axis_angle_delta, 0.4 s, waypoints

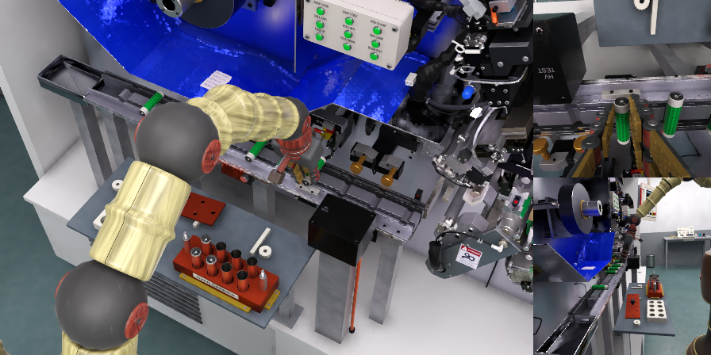R 703 237 198, 32 10 -94, -29 96 0, 19. Base. Camera -29 -457 1428, 42 47 -78, 73 -68 -2

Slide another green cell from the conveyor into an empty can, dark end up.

position: -6.3 -0.5 1.6; rotation: 0.38 0.71 -0.59 13.2; gripper: 0.0
base: 0.0 0.1 0.0
